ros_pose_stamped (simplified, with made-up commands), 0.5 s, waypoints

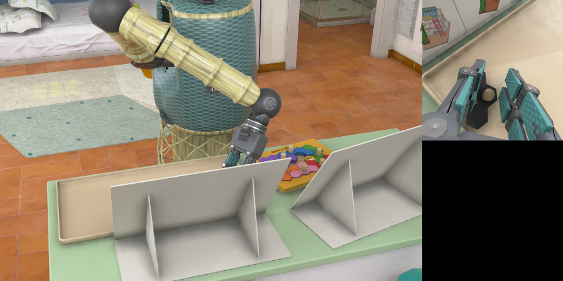R 719 -26 52, 39 -46 -80, -76 -65 0, 32. Camera 1956 -236 853, -87 11 -47, 13 99 -2
pose: {position: {x: 0.7190, y: -0.0260, z: 0.0517}, orientation: {x: 0.860, y: -0.398, z: 0.289, w: 0.136}}
gripper: {position: 0.0316}

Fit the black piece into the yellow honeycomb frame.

pose: {position: {x: 0.7192, y: -0.0262, z: 0.0515}, orientation: {x: 0.862, y: -0.394, z: 0.290, w: 0.135}}
gripper: {position: 0.0145}
